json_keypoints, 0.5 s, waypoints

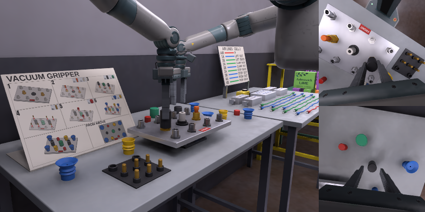R 674 -205 89, 0 0 -100, 0 -100 0, 62. L 467 126 119, 0 0 -100, -63 77 0, 38. Base. Camera -118 797 340, 66 -72 -21, -74 -68 0
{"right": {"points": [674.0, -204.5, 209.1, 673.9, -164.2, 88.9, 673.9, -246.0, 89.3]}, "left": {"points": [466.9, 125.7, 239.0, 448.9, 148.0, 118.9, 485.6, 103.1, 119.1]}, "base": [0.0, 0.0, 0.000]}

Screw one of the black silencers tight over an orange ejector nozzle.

{"right": {"points": [674.2, -204.4, 209.0, 674.1, -164.2, 88.7, 674.1, -245.9, 89.2]}, "left": {"points": [468.4, 125.9, 238.1, 478.9, 147.0, 118.0, 457.7, 104.0, 118.2]}, "base": [0.0, 0.1, 0.000]}
